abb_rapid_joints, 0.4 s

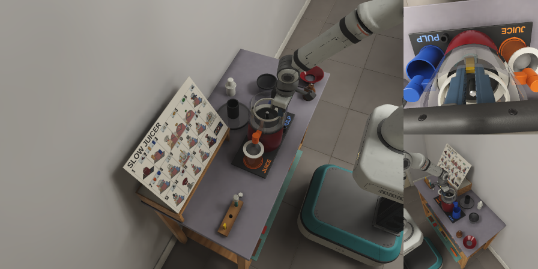R joints -12 18 122 1 40 14, 476 91 246, -1 0 -100, 4 100 0, 11. Torso joints 542. Camera 349 774 1177, 33 -43 -84, -89 -45 -12
MoveAbsJ [-12.1,18.3,121.9,0.6,40.1,14.0], vmax, fine, tool0;
g_MoveTo 10.7;
Set_torso [541.5];

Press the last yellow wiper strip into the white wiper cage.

MoveAbsJ [-12.2,18.4,121.7,0.2,40.2,14.3], vmax, fine, tool0;
g_MoveTo 20.7;
